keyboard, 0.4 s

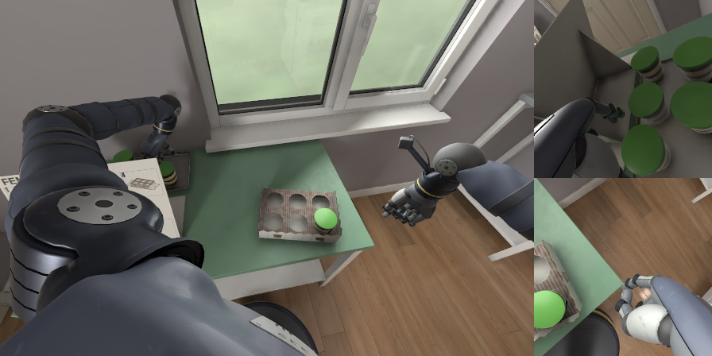R 312 499 255, -59 77 -26, 70 64 31, 0, tips 33 78 95, 29 109 121, 5 40 64, -10 37 59, -22 38 54. L -400 568 528, 1 100 0, 75 -1 66, 96, tips 15 10 124, 24 -103 125, 6 -103 125, -10 -40 66, -21 -39 59. Head 36 52. Camera 1437, 0 78 62, 100 0 0

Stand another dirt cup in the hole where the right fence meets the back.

L> a3 f6 s1 q1
